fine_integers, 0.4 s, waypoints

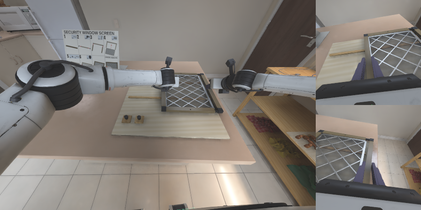R 654 -372 940, 76 -9 -65, -11 -99 0, 23. L 686 -88 946, 76 -8 -64, -11 -99 -1, 23. Base. Head -5 45. Camera 151 -7 1315, 70 -6 -71, -9 -100 0
65361,-37171,93972,28042,-1563,12958,2306,68592,-8833,94623,28061,-1635,13099,2302,0,0,0,-870,7857

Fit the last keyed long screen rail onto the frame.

65393,-36785,94070,28098,-1423,13029,0,68542,-8929,94724,27980,-1715,13098,20,4,1,1,-841,7858
